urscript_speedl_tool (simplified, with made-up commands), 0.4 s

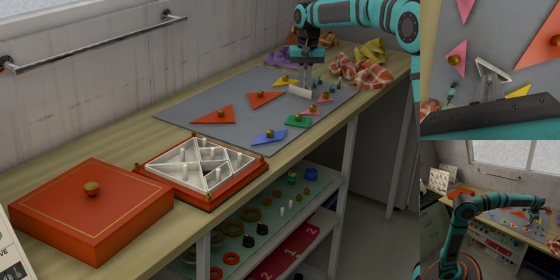R 316 653 1686, 0 100 -1, -100 0 0, 11. Base. Camera 1507, 0 46 89, 100 -1 0

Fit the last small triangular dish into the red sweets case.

speedl(in_tool([0.004, 0.002, -0.056, 0.00, 0.00, -0.01]), a=5)
rq_move(255)
set_base([0.000, 0.000, 0.000])
